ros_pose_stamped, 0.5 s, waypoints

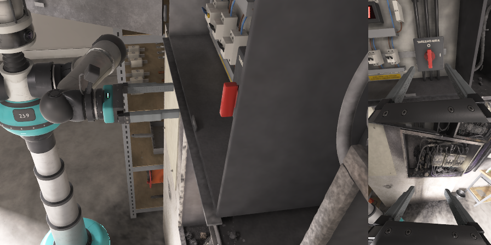R 399 -181 1422, 26 86 -43, 96 -25 7, 80. L 448 422 1663, 1 100 0, 100 -1 2, 80. Camera 1037 331 2139, -73 15 -67, 16 99 5
right_pose: {position: {x: 0.3988, y: -0.1806, z: 1.4224}, orientation: {x: -0.658, y: -0.532, z: -0.440, w: 0.300}}
right_gripper: {position: 0.0800}
left_pose: {position: {x: 0.4482, y: 0.4219, z: 1.6627}, orientation: {x: -0.499, y: -0.501, z: -0.507, w: 0.492}}
left_gripper: {position: 0.0796}

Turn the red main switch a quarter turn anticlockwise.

right_pose: {position: {x: 0.3991, y: -0.1800, z: 1.4224}, orientation: {x: -0.658, y: -0.532, z: -0.440, w: 0.300}}
left_pose: {position: {x: 0.4482, y: 0.4204, z: 1.6616}, orientation: {x: -0.500, y: -0.502, z: -0.506, w: 0.491}}
